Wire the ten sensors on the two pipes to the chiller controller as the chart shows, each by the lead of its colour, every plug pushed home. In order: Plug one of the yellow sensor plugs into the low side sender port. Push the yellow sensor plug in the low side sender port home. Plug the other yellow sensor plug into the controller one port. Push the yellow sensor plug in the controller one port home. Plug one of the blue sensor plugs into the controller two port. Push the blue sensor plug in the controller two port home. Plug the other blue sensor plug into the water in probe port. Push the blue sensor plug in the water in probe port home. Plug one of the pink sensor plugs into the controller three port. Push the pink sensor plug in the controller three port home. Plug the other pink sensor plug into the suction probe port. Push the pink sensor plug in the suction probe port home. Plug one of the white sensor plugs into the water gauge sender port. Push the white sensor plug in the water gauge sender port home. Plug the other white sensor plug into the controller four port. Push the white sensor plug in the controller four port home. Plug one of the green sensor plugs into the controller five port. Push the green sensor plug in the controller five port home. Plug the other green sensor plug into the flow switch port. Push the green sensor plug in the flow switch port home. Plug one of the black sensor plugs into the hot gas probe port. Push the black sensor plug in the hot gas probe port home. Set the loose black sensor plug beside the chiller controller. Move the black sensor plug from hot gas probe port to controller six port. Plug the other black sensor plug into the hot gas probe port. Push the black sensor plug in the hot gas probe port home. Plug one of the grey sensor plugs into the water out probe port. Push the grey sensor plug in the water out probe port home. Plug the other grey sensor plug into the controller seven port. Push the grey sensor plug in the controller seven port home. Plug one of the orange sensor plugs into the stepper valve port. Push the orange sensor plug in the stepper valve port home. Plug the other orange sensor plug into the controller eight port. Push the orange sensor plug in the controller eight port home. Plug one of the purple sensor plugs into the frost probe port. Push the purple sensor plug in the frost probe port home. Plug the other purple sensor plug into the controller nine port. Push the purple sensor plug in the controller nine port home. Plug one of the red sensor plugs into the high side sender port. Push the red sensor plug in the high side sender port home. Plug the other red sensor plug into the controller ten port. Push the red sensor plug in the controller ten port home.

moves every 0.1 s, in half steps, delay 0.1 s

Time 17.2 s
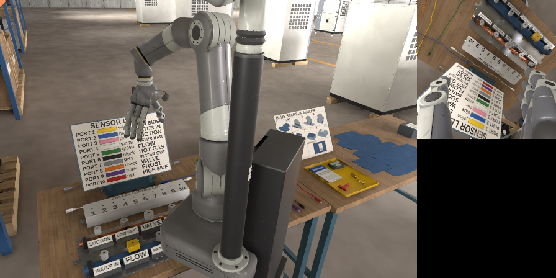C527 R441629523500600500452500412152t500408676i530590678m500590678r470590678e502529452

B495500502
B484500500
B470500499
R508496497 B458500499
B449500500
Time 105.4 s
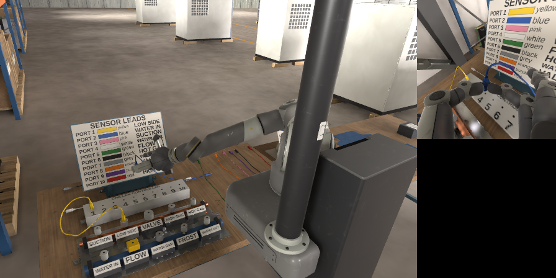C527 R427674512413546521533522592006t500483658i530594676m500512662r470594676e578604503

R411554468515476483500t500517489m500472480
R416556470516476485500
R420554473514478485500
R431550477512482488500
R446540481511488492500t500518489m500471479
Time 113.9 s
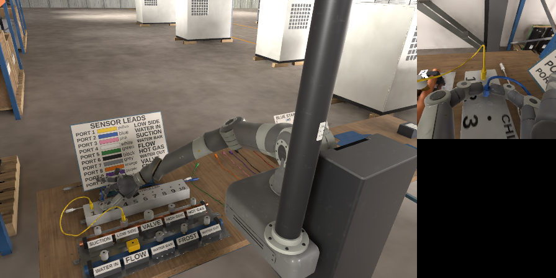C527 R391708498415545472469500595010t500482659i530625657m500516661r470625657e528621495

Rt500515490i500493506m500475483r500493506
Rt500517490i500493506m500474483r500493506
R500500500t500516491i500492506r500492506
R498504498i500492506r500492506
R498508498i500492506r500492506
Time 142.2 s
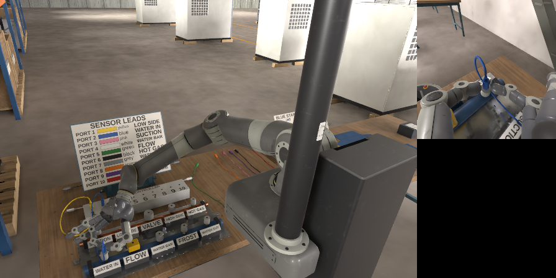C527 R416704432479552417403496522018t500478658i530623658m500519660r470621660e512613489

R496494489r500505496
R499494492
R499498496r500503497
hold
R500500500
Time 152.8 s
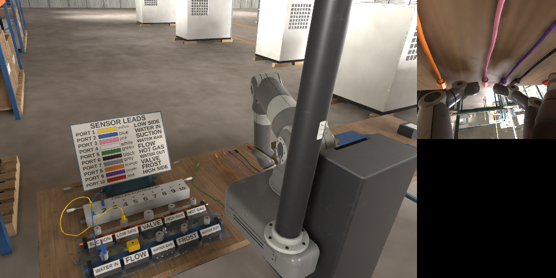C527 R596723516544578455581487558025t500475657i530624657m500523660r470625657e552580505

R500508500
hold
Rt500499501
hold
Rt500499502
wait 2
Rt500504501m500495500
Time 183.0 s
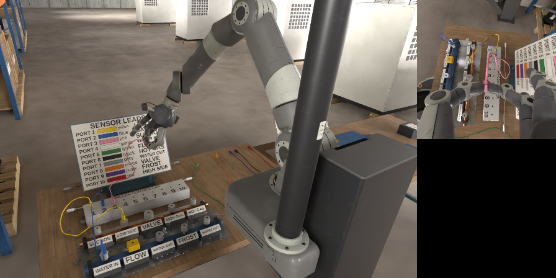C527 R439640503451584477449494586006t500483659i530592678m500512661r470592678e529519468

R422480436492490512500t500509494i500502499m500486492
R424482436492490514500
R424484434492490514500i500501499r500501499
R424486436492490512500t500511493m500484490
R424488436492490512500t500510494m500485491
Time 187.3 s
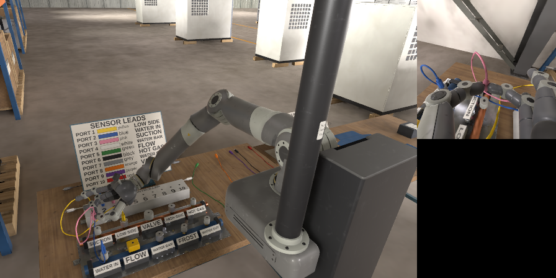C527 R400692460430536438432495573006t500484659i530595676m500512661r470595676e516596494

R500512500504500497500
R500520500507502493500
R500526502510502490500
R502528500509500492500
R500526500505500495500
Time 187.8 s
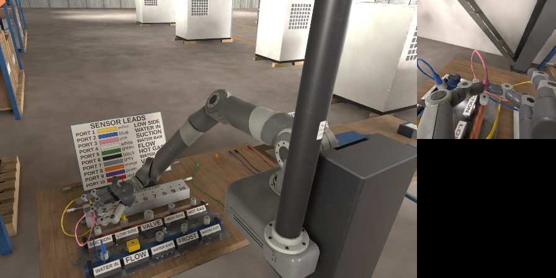C527 R400697460432542440432495574006t500484659i530595676m500512661r470594676e514595493

R500524500
R500518500502500498500
R502514500
R500514502m500484490
R500516502t500512492m500481488
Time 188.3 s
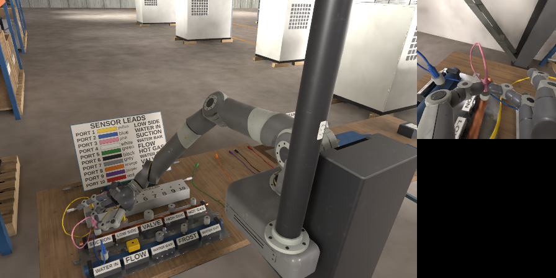C527 R400702460433546441432495573006t500484659i530595676m500512661r470595676e512597492

R502516502t500514491m500479486
R502516502t500516490m500476485
Rt500517489m500474483
Rt500519487m500472480
hold
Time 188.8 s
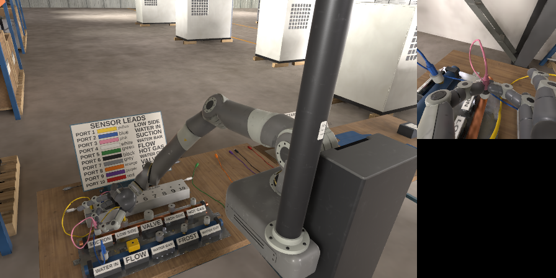C527 R400704461433546441432495573006t500484659i530595676m500512661r470595676e511599492

R502508500
hold
R502508500500500500500
hold
hold
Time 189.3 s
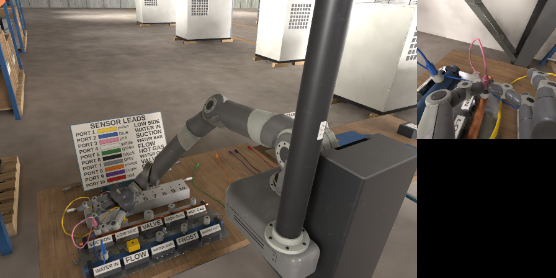C527 R400704461433545441432494573005t500484659i530595676m500512661r470595676e512599492

hold
R502508502
R505510503
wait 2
R505510503
R507510505
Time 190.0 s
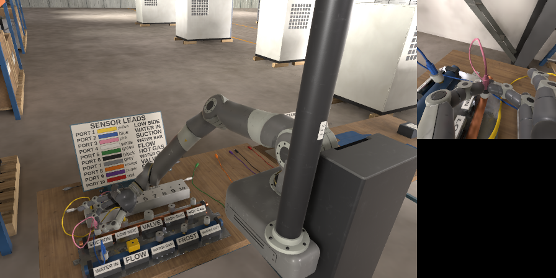C527 R401704461433545441432494573005t500484660i530595676m500512661r470595676e512600492

hold
R507510505
hold
hold
Rt500519487
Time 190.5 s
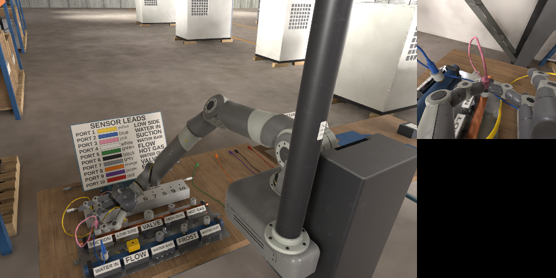C527 R401705461433545441432494573005t500484660i530595676m500512661r470594677e512600492

Rt500514490i500508496m500479486r500506497
Rt500503495i500517491m500494494r500519489
Rt500496498i500523487m500506499r500521488
Rt500494498i500517489m500508499r500525484
Rt500494500i500514489m500508500r500518486
Rt500497500i500505496m500504500r500515487
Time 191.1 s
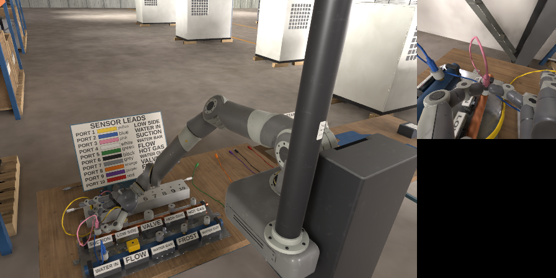C527 R402706462433546441432494573014t500480657i530617664m500517660r470618663e512600492

Ri500504496m500501500r500510490
Ri500505496r500511489
R498496498503500495500i500505496
R493492497509502490500r500508491
R489490494514502485500r500506493
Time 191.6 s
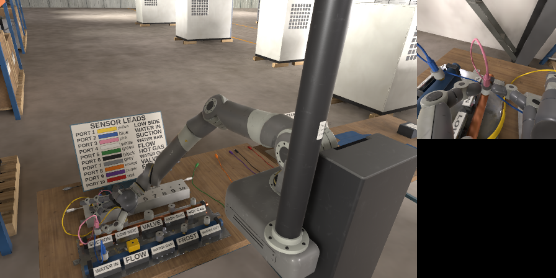C527 R402706461434547442432495573018t500478657i530623658m500520660r470628654e512599492

R489488494517502483500
R490488491516500485500i500502498r500504495
R493492493510500490500r500501499
R495496497505500495500r500498502
Rr500497503
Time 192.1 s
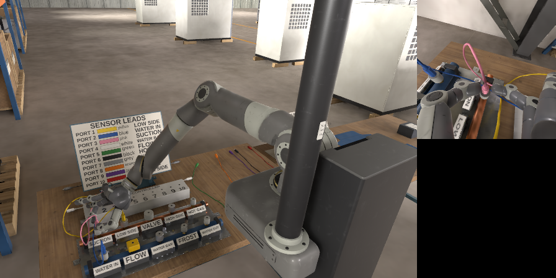C527 R399703459440562449432494573018t500478657i530623659m500520660r470629653e504586487

R500498500502500500500r500497503
hold
hold
hold
Rt500505500i500502498m500496500
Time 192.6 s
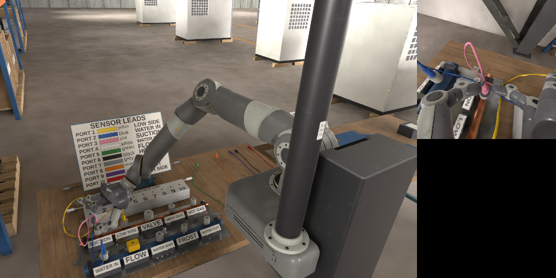C527 R399703459441563450432494573018t500478657i530623659m500520660r470625657e503584487

hold
Rm500496500
Rt500504500m500495500
Rt500501499i500502498m500496498r500499500
Rt500508495i500499501m500485492r500496503
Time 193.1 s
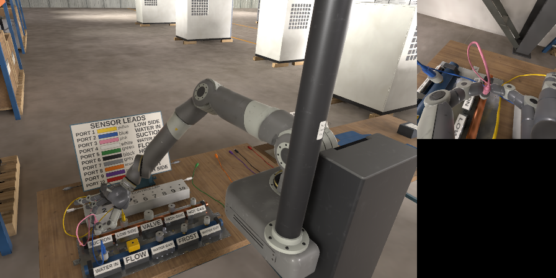C527 R399703459441563450432494573010t500482658i530622659m500516660r470625657e503584487

Rt500514491i500495504m500476485r500493506
Rt500516491i500492506m500475484r500493506
R502502500i500491507r500494505
R502504502i500492506m500476485r500495504
R502510502i500492505r500495503
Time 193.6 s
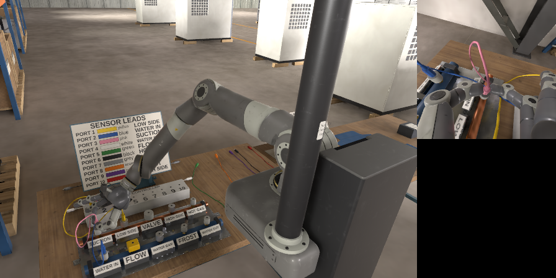C527 R399703459441563450432494573007t500484656i530614666m500514659r470613667e503585487

R500516502i500494504r500496503
R500520502i500495503m500475485
R502522502i500494504
R502520502
hold
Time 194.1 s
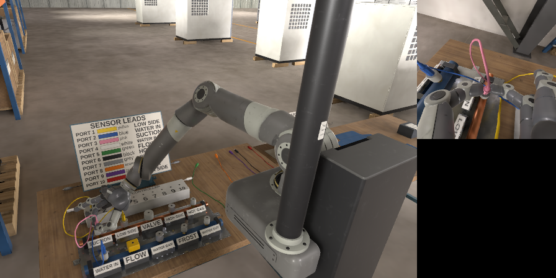C527 R399705459440563450432494573006t500484656i530604672m500514658r470607671e503586487

Ri500500499
hold
Ri500500499
R503510504i500496502
R503504504i500493503
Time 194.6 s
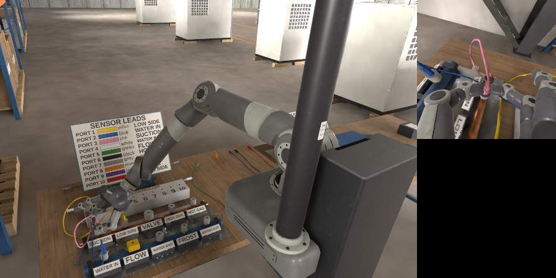C527 R399705459440563450432494573006t500484656i530602673m500514659r470608671e503586487

R503500504
R503498504
hold
R500498502
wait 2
Rt500513493i500502499m500478487r500502499
Rt500500499i500513493m500493494r500505496
Rt500486501i500521488m500512500r500512491
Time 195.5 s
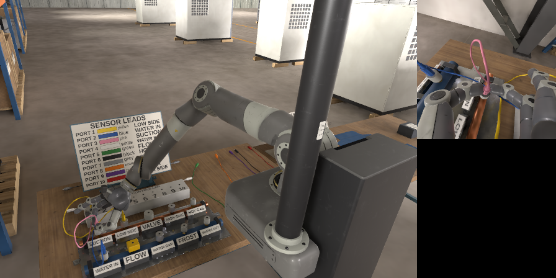C527 R399705459441563450432494573007t500484657i530595676m500514659r470608670e503586487

R502498502t500481502i500523486m500519501
Rt500480502i500518487m500521501r500510492
Rt500489501i500511491m500512501r500507494
Ri500504496m500504500
Ri500505496r500505496
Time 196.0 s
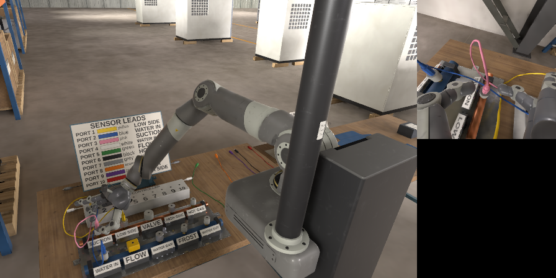C527 R399704460440563450432494573046t500464658i530621660m500534660r470621661e504585487

R500500500t500501499
Rt500501500i500504497
R502498502i500501499
R505494505r500501499
R512484512
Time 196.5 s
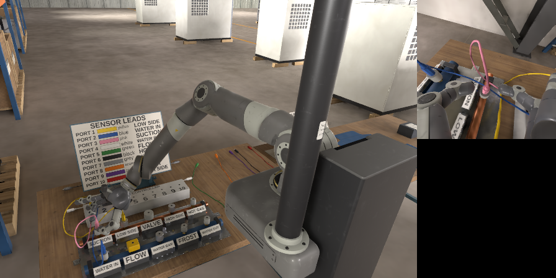C527 R399704460441563450432494573046t500465658i530626656m500534660r470624657e504585487

R521472519
R531460525499500496500i500502498
R538450532501500492500e510432496
R538446530504500485500
R534446523506500479500r500501499
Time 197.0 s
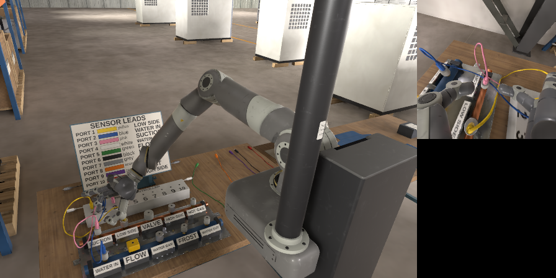C527 R406695466442565450432496573046t500465658i530623659m500534660r470624657e508574488

R531448515507498472500
R526448508508498466500
R520450501510496462500
R519450495510496462500
R521450492512494463500
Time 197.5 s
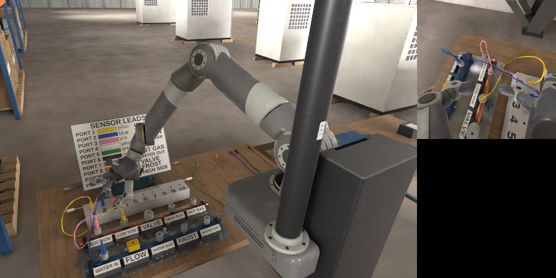C527 R415682470462581455432509573045t500465658i530623659m500534660r470625656e500551473

R524452488512492463500
R526456483510492464500
R529460481510492464500
R533464478509492468500
R533470478506494475500
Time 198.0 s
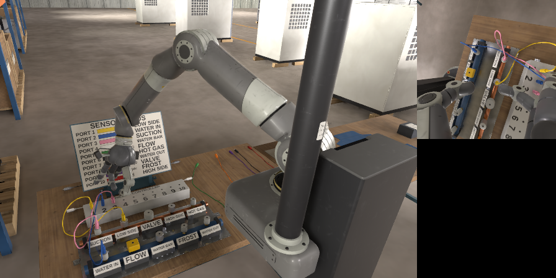C527 R423669466493593463434524571045t500465658i530623659m500534660r470625656e491540453

R531478480503494481500
R522484484502496489500
R512492490
hold
R502498500
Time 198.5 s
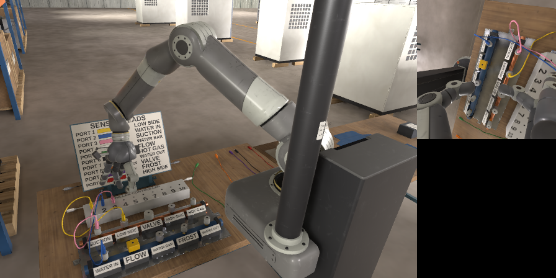C527 R430664462507594466435530570045t500465658i530623659m500534660r470625656e490535446

hold
R500500500
hold
hold
R508500511502500498500t500506500i500502498m500492500
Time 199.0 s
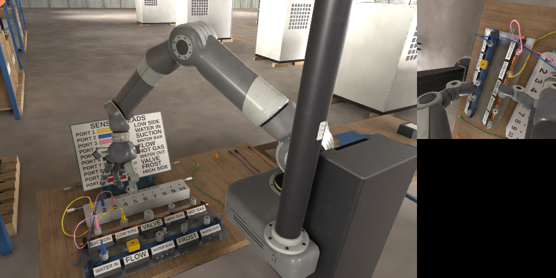C527 R430664462507594466435530570045t500465658i530623659m500534660r470625656e490535446

R516502524t500500501m500497499r500499501
R527504540504502499500t500507497i500499500m500487496r500495505
R538506558508504499500t500505500i500503497m500495501r500499500
R547506575512504498500r500501499
R555510584514506498500t500503501m500500502
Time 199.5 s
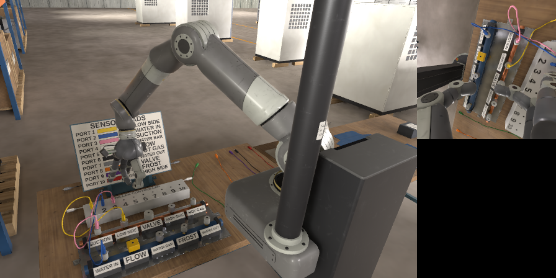C527 R436664471508595469437529572031t500470657i530619662m500524658r470622659e492535449

R555510586515506495500t500503500
R556508588515506495500t500503498i500502498m500492497r500498502
R557508586515506495500t500508495i500498501m500484492r500493506
R557510586515506495500t500501499i500503497m500497499r500499501
R556510588515508493500t500500502m500506503r500502498
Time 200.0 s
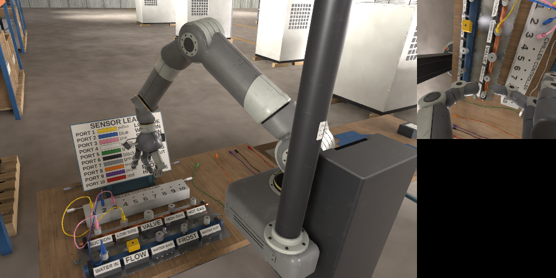C527 R451667495510598482442520579019t500475656i530619662m500517657r470623658e496534454

R554510588515508493500i500505495
R556512588515506493500i500505496r500502498
R553510586515506495500t500499500i500505496e499518516
R553512586515508493500
R553516586515508493500i500504496
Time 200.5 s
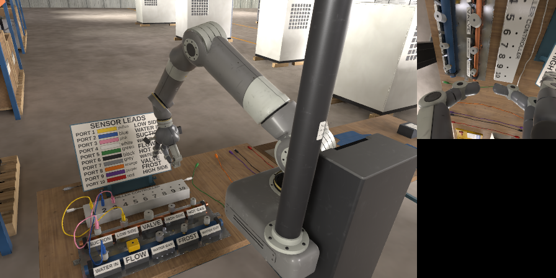C527 R467670520515599495449512585025t500475658i530621661m500523660r470624657e497538460

R550520589515508493500
R548524589515508493500
R541532586515508493500
R531542584515508493500
R517558578515510491500
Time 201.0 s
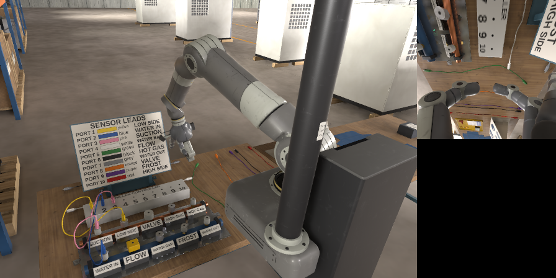C527 R481677545521598506456504590025t500475658i530624657m500523660r470625657e497549469

R506570572515510491500
R494580562515508491500
R485582553515508493500
R479576544513506496500
R482566536510504496500
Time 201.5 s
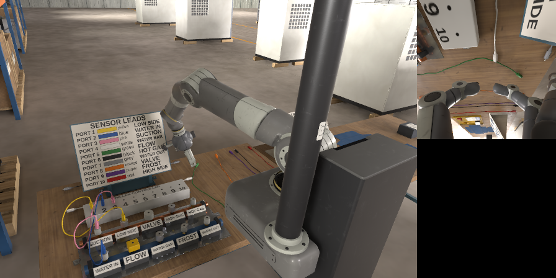C527 R482696564530594515465496594025t500475658i530624657m500523660r470625657e494577477

R485548521508502497500
R492528512
R493512505502500502500
hold
hold
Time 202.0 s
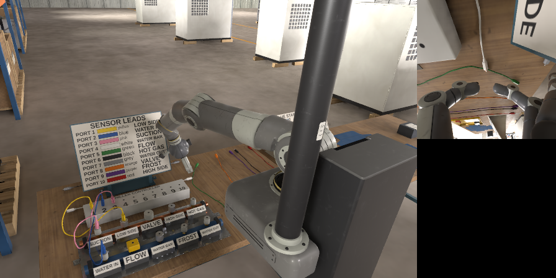C527 R479707570534592519468493594025t500475658i530624657m500523660r470625657e495596480

hold
hold
hold
hold
R500508500
